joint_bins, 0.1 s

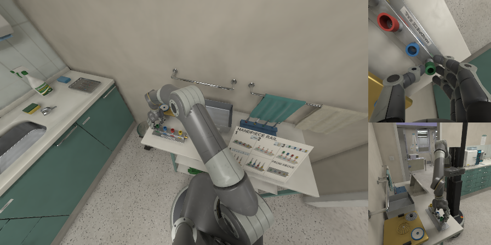R joints -49 60 7 71 -17 58 -103, 450 554 92, -7 5 -100, -77 63 9, 23, tips 0 -22 176, 30 17 177, 0 24 178, -30 19 177. Torso joints 845. Base. Camera 9 180 904, 54 19 -82, 33 -95 0

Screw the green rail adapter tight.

123 125 120 133 139 121 165 13 128 128 128 128 128 128 128 128 128 128 128 128 128 128 128 128
